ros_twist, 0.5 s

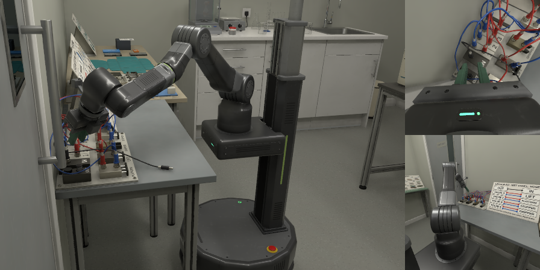R 691 364 132, 34 -46 -82, -81 -59 0, 23. Base. Camera 651 1490 590, -27 -89 -38, -96 28 4

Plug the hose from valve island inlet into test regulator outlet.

twist: {linear: {x: -0.188, y: -0.033, z: 0.051}, angular: {x: 0.82, y: 0.74, z: 0.31}}
gripper: {position: 0.023}
cmd_vel: {linear: {x: 0.000, y: 0.000}, angular: {z: 0.000}}
